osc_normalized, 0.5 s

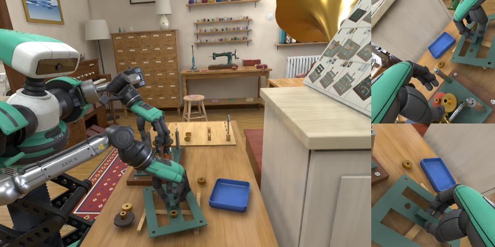R 595 -261 46, 0 0 -100, 95 32 0, 9, tips 15 35 124, 23 59 125, 5 59 125, -10 42 57, -22 41 51. L 519 -57 117, 9 0 -100, -93 35 -8, 36, tips 15 -21 125, 24 -72 125, 7 -72 126, -10 -40 66, -21 -39 59. Base. Camera 690 -790 435, -8 94 -33, 100 7 -6

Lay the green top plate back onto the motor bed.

[-0.037, 0.100, 0.352, 0.003, 0.003, -0.087, 1.00, 0.000, 0.000, 0.000, 0.000, 0.000, 0.000, 0.000, 0.000, 0.000, 0.000, 0.000, 0.000, 0.000, 0.000, 0.000, 0.095, 0.310, 0.204, 0.001, 0.024, -0.026, 0.25, 0.000, 0.000, 0.000, 0.000, 0.000, 0.000, 0.000, 0.000, 0.000, 0.000, 0.000, 0.000, 0.000, 0.000, 0.000, 0.000, 0.000, 0.000]
